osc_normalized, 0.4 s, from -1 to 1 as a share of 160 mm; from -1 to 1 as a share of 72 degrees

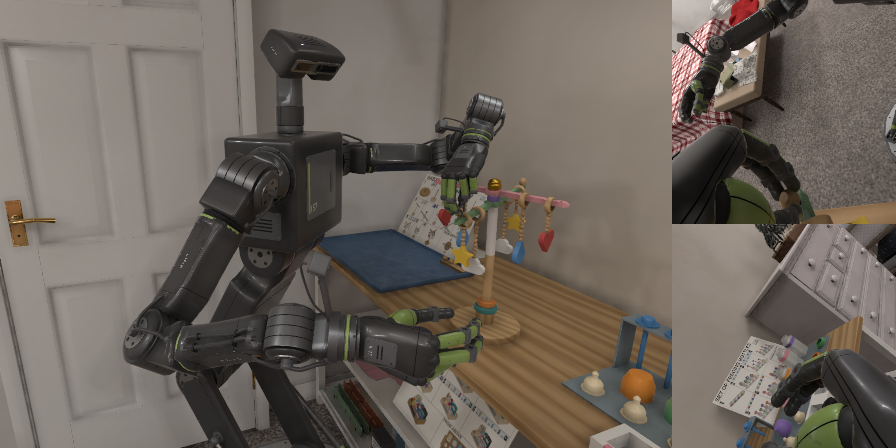R 461 -373 1100, 57 82 0, 82 -57 -8, 30, tips 15 24 125, 24 69 126, 6 69 125, -10 40 66, -22 39 59. L 405 48 1158, 13 6 -99, 39 92 10, 8, tips 16 -36 123, 24 -59 125, 6 -60 124, -10 -43 56, -22 -42 51. Base. Camera 510 -932 1383, -36 89 -27, 93 37 0

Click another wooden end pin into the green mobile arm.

[0.000, 0.000, 0.000, 0.000, 0.000, 0.000, 0.37, 0.000, 0.000, 0.000, 0.000, 0.000, 0.000, 0.000, 0.000, 0.000, 0.000, 0.000, 0.000, 0.000, 0.000, 0.000, -0.003, -0.014, -0.036, 0.027, 0.017, 0.006, 0.99, 0.000, 0.000, 0.000, 0.000, 0.000, 0.000, 0.000, 0.000, 0.000, 0.000, 0.000, 0.000, 0.000, 0.000, 0.000, 0.000, 0.000, 0.000]
